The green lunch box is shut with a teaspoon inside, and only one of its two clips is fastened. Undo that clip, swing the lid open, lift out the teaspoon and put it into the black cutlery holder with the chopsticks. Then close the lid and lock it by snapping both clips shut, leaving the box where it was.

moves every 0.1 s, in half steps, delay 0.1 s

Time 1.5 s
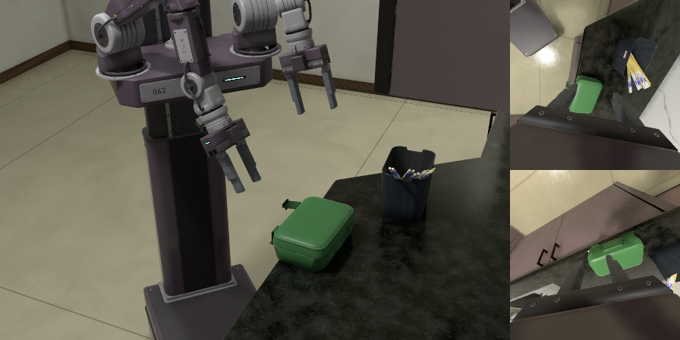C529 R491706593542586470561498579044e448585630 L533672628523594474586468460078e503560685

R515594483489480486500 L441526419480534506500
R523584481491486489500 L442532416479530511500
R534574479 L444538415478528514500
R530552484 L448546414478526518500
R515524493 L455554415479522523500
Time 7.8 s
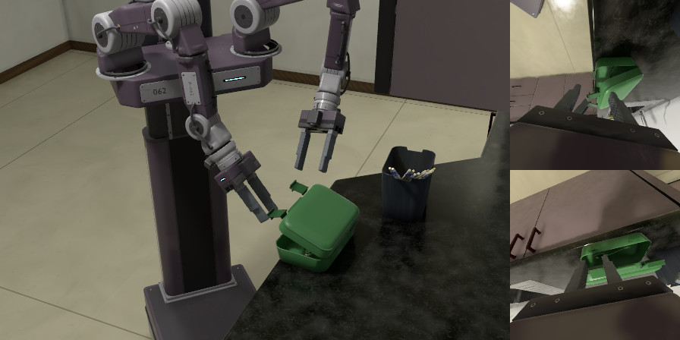C529 R504717584556576468550500586034e453606620 L530709622473573437577478441060e547595664

R546432471493500488500 L498500501502502499497
R553438464491500486500
R561446462492500484500 L498498501502500499497
R566452463491500482500 L498498504
R566454463489500483500 L498498504500500500497
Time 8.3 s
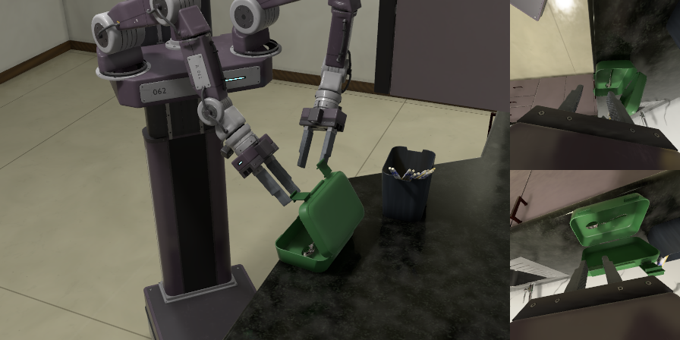C529 R518701575564568463550500586034e453599623 L530709623473574438577478440054e548595666

R566458463489500483500
R566466463491500482500 L498498501500500500497
R562476463491500482500
R553486469490500485500 L496498500500500500497
R545492474491500486500
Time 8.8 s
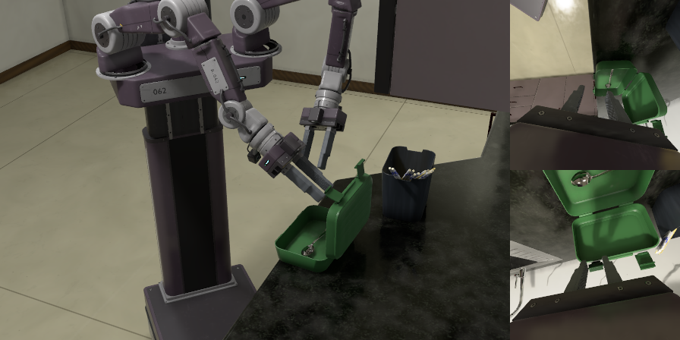C529 R536693565573555458550500587034e456606623 L530709623473574438577478440045e548595666

R533496481494500490500 L497498502500500500497
R522500486496500493510
R512500493497500495500 L498498501500500500497
R502496499
R480486510 L496498500500500500497
